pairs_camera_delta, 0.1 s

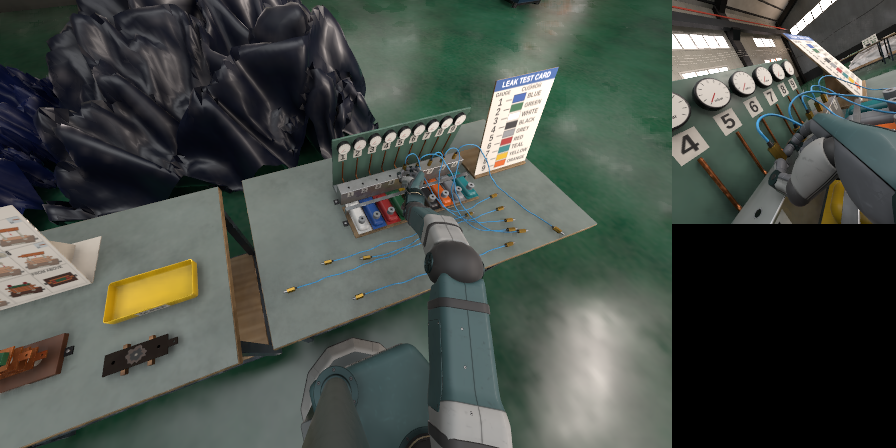R 271 -220 917, -45 -57 69, 86 -47 18, 0, tips 20 38 107, 18 62 108, 6 45 62. Base. Head 70 60. Camera 1565, 0 -50 -87

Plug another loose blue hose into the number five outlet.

position x=+0 y=+2 z=+4 rotation rx=-0.5 ry=+1.9 rz=-1.7 thumb thumb_x=+2 thumb_y=+20 thumb_z=-14 index index_x=+5 index_y=-19 index_z=-12 middle middle_x=+0 middle_y=+0 middle_z=+0 | base forward=+0 left=+0 turn_left=+0.0
